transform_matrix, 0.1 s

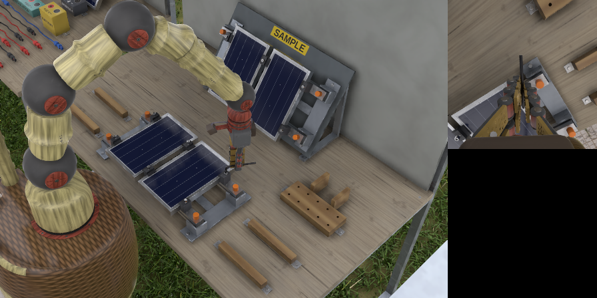R 540 -131 131, 0 1 -100, -49 -87 -1, 3. Base. Camera -280 -1014 1475, 45 52 -73, 75 -66 0
matrix: 0.874 -0.487 0.000 0.540 -0.487 -0.873 0.014 -0.131 -0.007 -0.012 -1.000 0.131; gripper: 0.003
base: 0.000 0.000 0.000

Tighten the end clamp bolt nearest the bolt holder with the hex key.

matrix: 0.528 -0.849 -0.002 0.526 -0.849 -0.528 0.008 -0.144 -0.007 -0.002 -1.000 0.130; gripper: 0.000
